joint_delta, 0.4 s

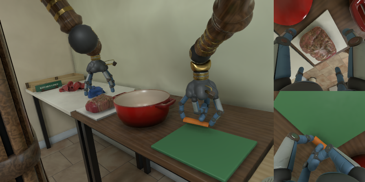R joints 49 50 -114 83 49 -67 -47, 586 -196 57, 0 0 -100, -15 99 0, 110, tips 0 -40 178, -25 0 114, 0 90 178, 6 0 165. L joints -57 32 115 109 -29 -93 39, 441 436 145, 0 0 -100, 23 -97 0, 195, tips 0 110 179, 110 0 179, 0 -110 179, -110 0 179. Torso joints 649. Base. Camera -51 -647 416, 56 79 -26, 79 -60 -11

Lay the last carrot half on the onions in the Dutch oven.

R511544524614525417527485t500507497i500500500m500488501r500500500 L501500499500500500500500 B500500500
